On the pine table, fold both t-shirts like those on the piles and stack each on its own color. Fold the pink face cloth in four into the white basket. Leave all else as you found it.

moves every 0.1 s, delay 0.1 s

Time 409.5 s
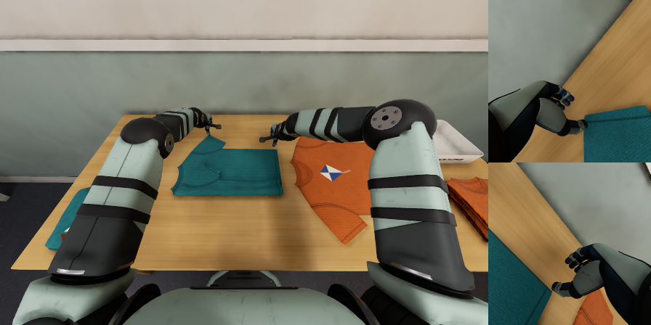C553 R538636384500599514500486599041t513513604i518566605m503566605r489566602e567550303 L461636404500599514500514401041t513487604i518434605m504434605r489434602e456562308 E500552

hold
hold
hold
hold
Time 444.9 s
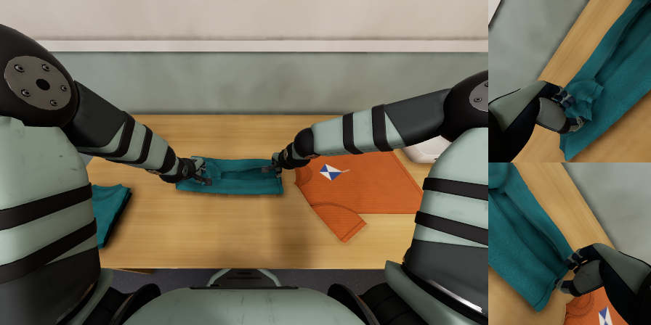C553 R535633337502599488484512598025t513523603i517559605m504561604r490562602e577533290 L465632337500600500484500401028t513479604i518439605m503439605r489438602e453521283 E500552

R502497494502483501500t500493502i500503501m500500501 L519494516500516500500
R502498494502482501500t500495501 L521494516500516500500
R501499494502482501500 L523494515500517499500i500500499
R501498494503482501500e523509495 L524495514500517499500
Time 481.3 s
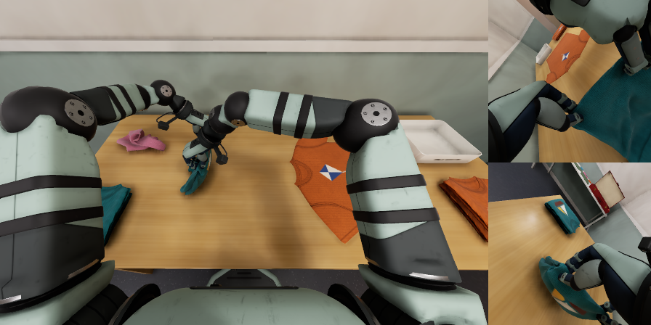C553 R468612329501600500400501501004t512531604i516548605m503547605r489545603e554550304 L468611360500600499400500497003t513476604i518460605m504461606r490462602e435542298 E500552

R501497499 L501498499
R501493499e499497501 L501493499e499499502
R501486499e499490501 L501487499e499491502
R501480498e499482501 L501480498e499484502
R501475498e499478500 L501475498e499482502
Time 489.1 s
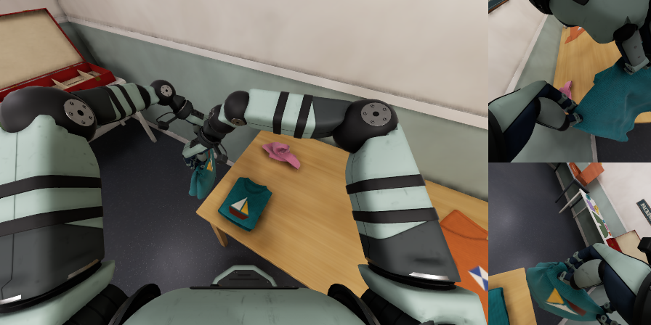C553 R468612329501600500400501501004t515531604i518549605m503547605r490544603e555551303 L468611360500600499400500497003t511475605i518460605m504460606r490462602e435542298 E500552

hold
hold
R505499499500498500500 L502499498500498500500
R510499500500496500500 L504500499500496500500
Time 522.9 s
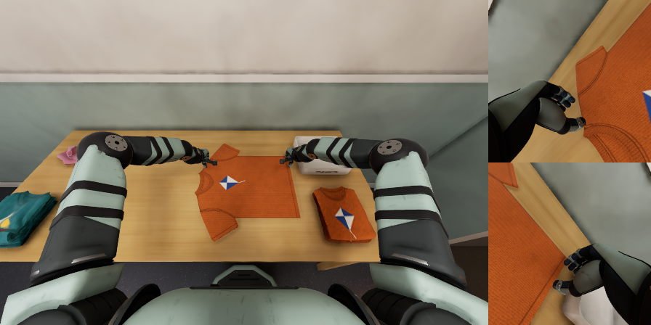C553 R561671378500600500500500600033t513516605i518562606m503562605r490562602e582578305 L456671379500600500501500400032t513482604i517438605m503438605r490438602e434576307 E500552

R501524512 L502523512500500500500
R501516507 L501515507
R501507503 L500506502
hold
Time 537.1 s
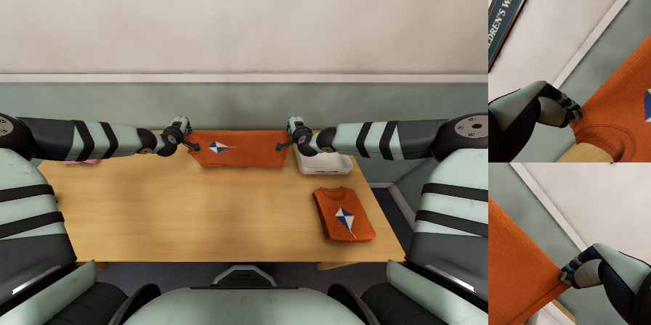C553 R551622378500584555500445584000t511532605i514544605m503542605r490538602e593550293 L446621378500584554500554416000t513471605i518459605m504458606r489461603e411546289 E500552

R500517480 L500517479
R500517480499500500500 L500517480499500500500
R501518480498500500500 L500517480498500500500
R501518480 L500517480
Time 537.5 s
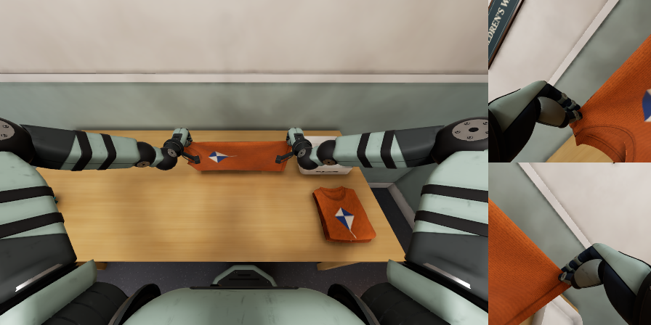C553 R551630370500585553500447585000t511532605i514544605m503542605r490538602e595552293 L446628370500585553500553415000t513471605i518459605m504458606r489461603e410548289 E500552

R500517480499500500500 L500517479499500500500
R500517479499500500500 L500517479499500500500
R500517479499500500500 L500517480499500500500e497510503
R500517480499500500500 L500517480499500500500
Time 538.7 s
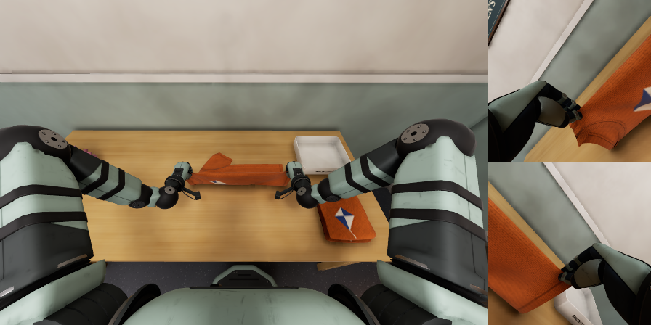C553 R551651347500588548500452588000t511532605i514544605m503542605r490538602e583558301 L446650347499588547500547412000t513471605i518459605m504458606r489461603e414560297 E500552

R500518479497500500500 L500518479498500500500
R501517480498500500500 L501518479498500500500
R501518479498500500500 L501517479497500500500e514525510
R501517480498500500500 L500517479e504531507
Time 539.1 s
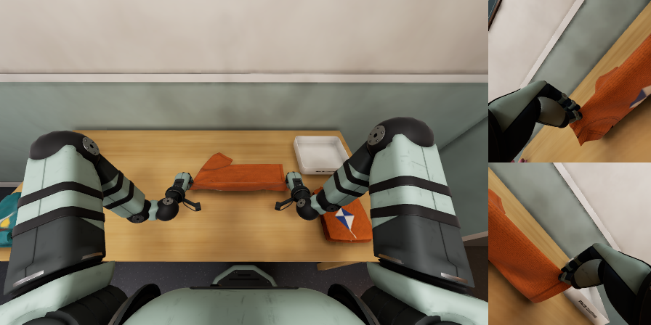C553 R551659338500589545500455589000t511532605i514544605m503542605r490538602e570561306 L446658338499590544500544410000t513471605i518459605m504458606r489461603e421569303 E500552

R501518479497500500500 L500518478498500499500e494537501
R501517479497500500500 L500518478497500499500e476539489
R501516479497500500500 L500516479497500500500e462536478
R500517479497500499500 L499516479497500500500e465533475
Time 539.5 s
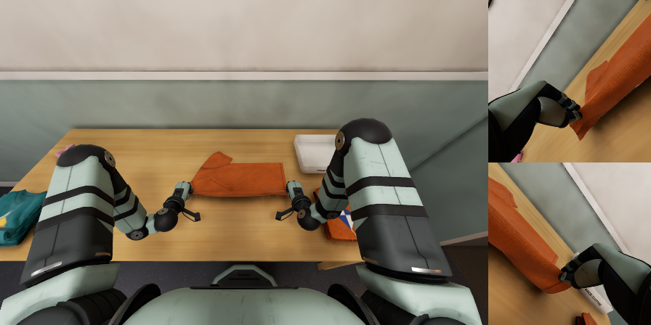C553 R551664331500591541500459591000t511532605i514544605m503542605r490538602e557565308 L446662331500592540500540408000t513471605i518459605m504458606r489461603e412582299 E500552

R501519479496500499500 L499517479497500500500e478528481
R502519480496500500500 L501517480496501500500e486522484
R503517480495500500500 L502516480496501500500e488520485
R502516480495501500500 L502516479496500500500e489520486
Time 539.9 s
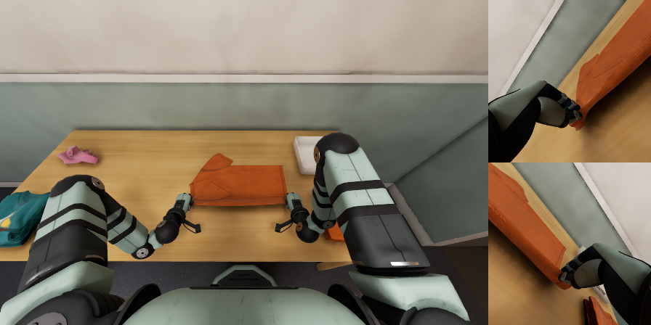C553 R551674323500593536500464593000t511532605i514544605m503542605r490538602e554576309 L446672323500594535500535406000t513471605i518459605m504458606r489461603e405595291 E500552

R501516479495501500500 L501516478495500500500e490518485
R501514479495500500500 L501514479495500500500e490514485
R501512481495499500500 L501511480495500500500e491511486
R501509485496500500500 L501508484496500500500e493508489
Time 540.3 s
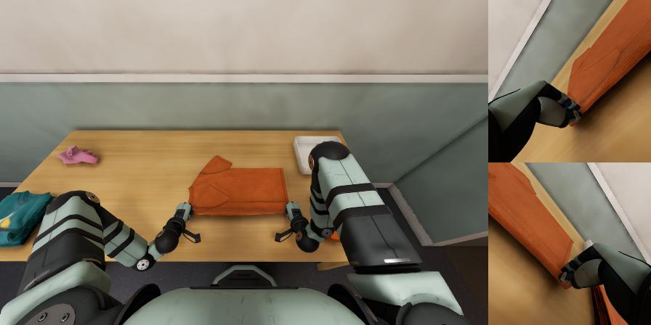C553 R551680315500596529500471596000t511532605i514544605m503542605r490538602e553582309 L446679315500596529500529404000t513471605i518459605m504458605r489461603e401602285 E500552

R501506490 L501505489t503475490e494506492
R501502494499500500500 L502502494499500500500
L501500497
hold
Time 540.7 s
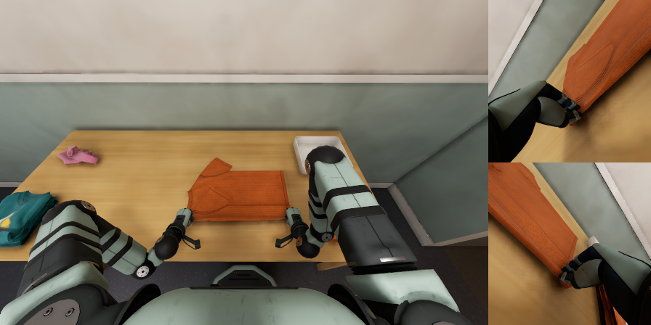C553 R551682311500596526500474596000t511532605i514544605m503542605r490538602e553583309 L446681311499597526500526403000t513471605i518459605m504458605r489461603e399604283 E500552

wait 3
R502500499 L502499499
hold
L502499499
hold
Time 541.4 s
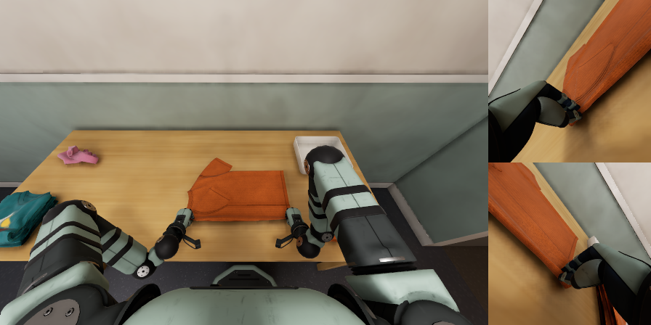C553 R551683312500596526500474596000t511532605i514544605m503542605r490538602e553583309 L446681311500597526500526403000t513471605i518459605m504458606r489461603e400604283 E500552

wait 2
R502499498 L501499498i498513494
R502498497500500501500t503514494i503493497m500500499r499506501 L501498497t502483493i499505497m499501498r499495501e494500495
R501498497499500501500t502498499i503506500m500511501r499512501 L501498496t500499498i500490501m499489500r499487501e492501492
R500497496t501487500i503518501m500518501r499519500 L500498496499500500500t500511499i500482501m499485500r499480501e492499492
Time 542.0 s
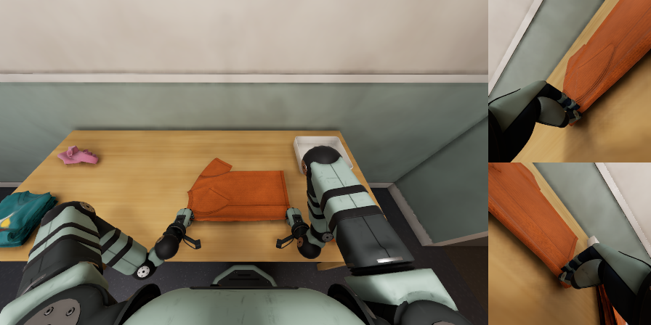C553 R551682311500597526500474597003t513532604i517546605m503547605r489546603e551583309 L446681311500597526500526403003t513469604i518454606m503453605r489454603e398604281 E500552

R501496496499500500500t500484500i501518499m500518500r500515500 L501496496t500514500i500481500m500485500r500482499e493498494
R501495496499500500500t500486500r501508499 L501495496499500500500t500513501m500488500r501489499e493498493
R501494497499500500500t500494500i500505499m500504500r501507500 L501495496499500500500i500494499r501494499e492496494
R501494497499500500500i500501500m500501500 L501494497499500500500t500502500m500497500e493496494
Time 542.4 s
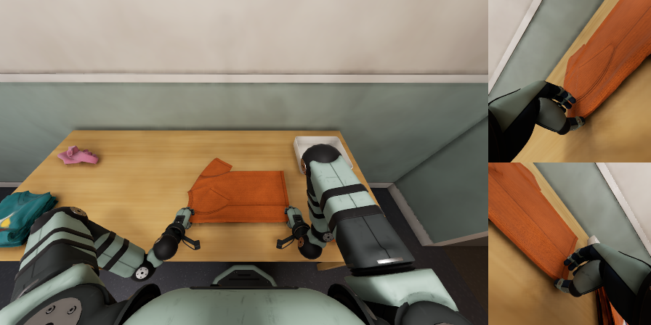C553 R551680310500597524500476597033t513517604i518562605m503562605r490559602e550581309 L446679310500597524500524403032t513483605i518438605m503438605r489439602e395604278 E500552

R501494498499500500500r500504500 L501493498499500500500e492495493
R501495498499500500500 L501493498e493496493
R501496499499500500500 L501494498e493496495
R501497499 L501496498e494498494
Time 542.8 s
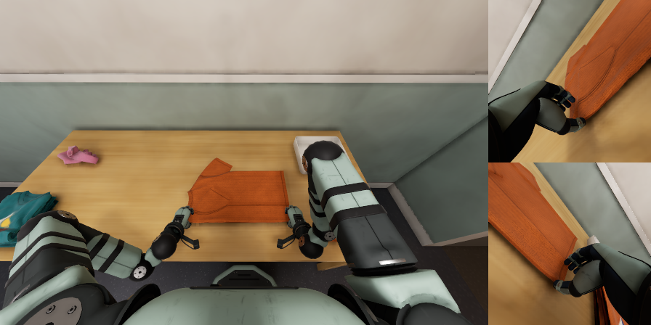C553 R551678310500597523500477597032t513517604i518562605m503562605r489562602e551579309 L446677309500597523500523403032t513483604i518438605m503438605r489438602e393602275 E500552

R501498499 L501497499500500500500
hold
hold
hold
R501494502499500500500 L502494501499500500500
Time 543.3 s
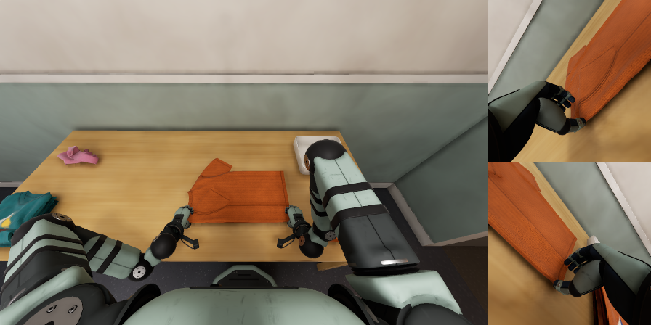C553 R551678310500597523500477597032t513517605i518562605m503562605r489562602e551578309 L446677309500597522500522403032t513483604i518438605m503438605r489438602e392602274 E500552

R502488504498500500500 L503488505498500500500
R502486506497500500500 L504485507497500500500
R501488505497500500500 L504486507497500500500e494471504
R501487506497500501500 L504487507498500500500e496470505
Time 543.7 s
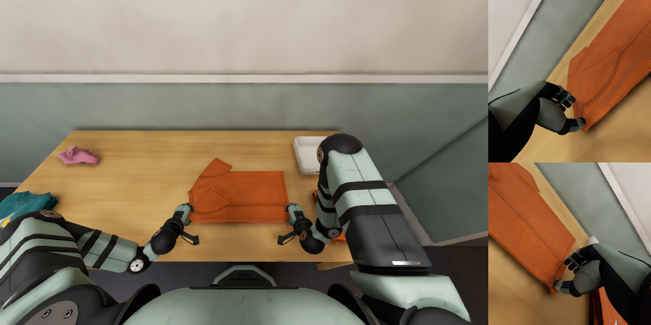C553 R552674311501598519500481598032t513517605i518562605m503562605r489562602e570571308 L447673312500598519500519402032t513483604i518438605m503438605r489438602e390594275 E500552

R499488505497499501500 L505487507498500500500e497469505
R499487506498499501500e582507462 L504487506498500500500e498470503
R499487509498499501500e568518457 L503488508498500500500e501471506
R501488511e547519466 L503490510497500500500e506473512
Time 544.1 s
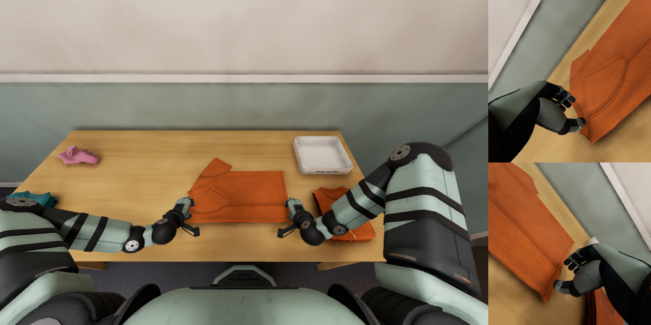C553 R550669314499599516499484599032t513517605i518562605m503562605r489562602e602574294 L448667316500599516500516401032t513483604i518438605m503438605r489438602e388582277 E500552

R504488513498500499500e524511480 L503491513e514475518
R503489514498500499500e503499497 L502491514497500501500e516478520
R502487519497501500500e494489505 L503489521497500500500e519477522
R501485524497500500500 L505486530497500500500e523478523
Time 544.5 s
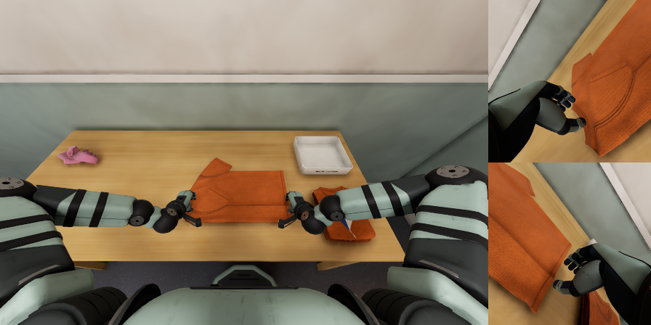C553 R551664320499599513499487599032t513517605i518562605m503562605r489562602e607574289 L450663322501599513500513401032t513483604i518438605m503438605r489438602e395572284 E500552

R501484529497500499500 L509485536497500501500e525481522
R501485531497500499500 L511486539496499501500
R500488532497500500500 L511488541496499500500
R500489532497500500500 L511489542497500500500
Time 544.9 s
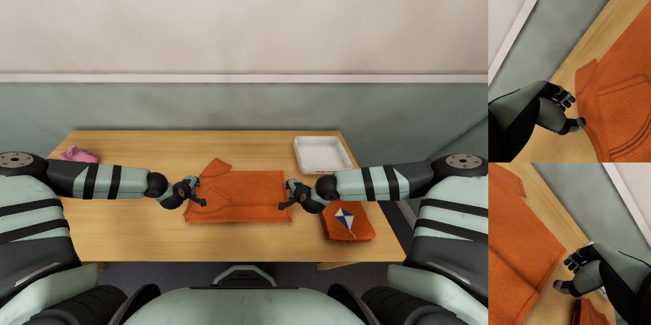C553 R551658334500600507500493600032t513517605i518562605m503562605r489562602e604568291 L454657339500600507501507400032t513483604i518438605m503438605r489438602e405565292 E500552

R500491532498500500500 L511492542497500500500
R499493531498500500500 L511494541497500500500
R499496530498499500500 L512497540
R500498529498499500500e490503508 L511498539499500500500
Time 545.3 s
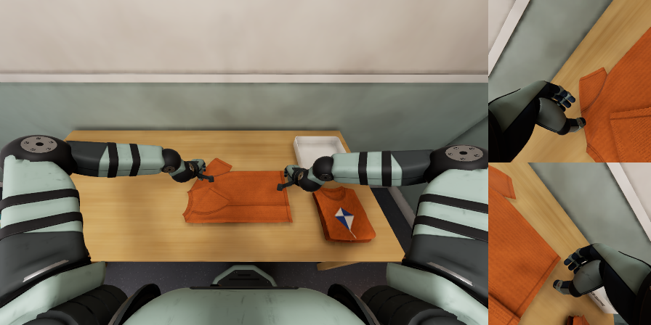C553 R551656346500600504500496600032t513517605i518562605m503562605r489562602e600565294 L458654355500600503501503400032t513483604i518438605m503438605r489438602e415563298 E500552

R500499528e490505508 L511499540499500500500
R500499527499500500500e488504509 L511499540499500500500
R500499527e486503510 L511500539
R500499527499500500500e486506510 L511500539499500500500
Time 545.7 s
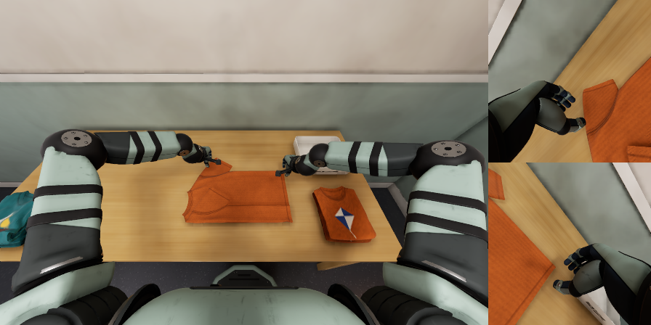C553 R551655358500600502499498600032t513517605i518562605m503562605r489562602e596566297 L463654372500600501501501400032t513483604i518438605m503438605r489438602e426567304 E500552

R500499525e487507509 L510499537
R500499523499500500500e486506509 L509499535
R500498518e487504508 L507499527500500500500
R500499511 L505499518
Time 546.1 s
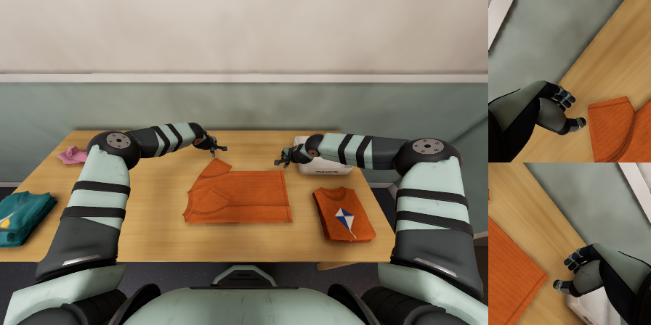C553 R551655369499600500499500600032t513517605i518562605m503562605r489562602e591568299 L467654388500600500500500400032t513483604i518438605m503438605r489438602e439573308 E500552

R499499505 L502498509
L500499502
hold
R500499498
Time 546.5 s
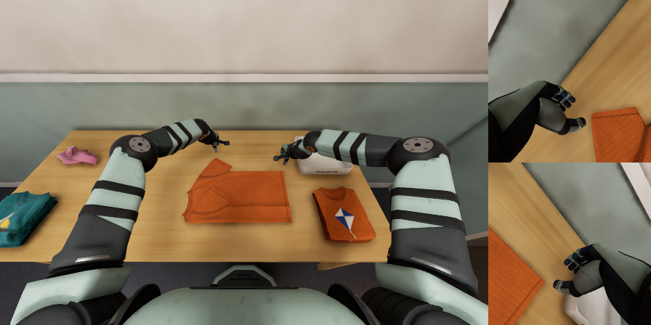C553 R551655371499600500499500600032t513517605i518562605m503562605r489562602e590568300 L468654391500600500500500400032t513483604i518438605m503438605r489438602e442575309 E500552

hold
hold
hold
R499499499 L498499498
hold
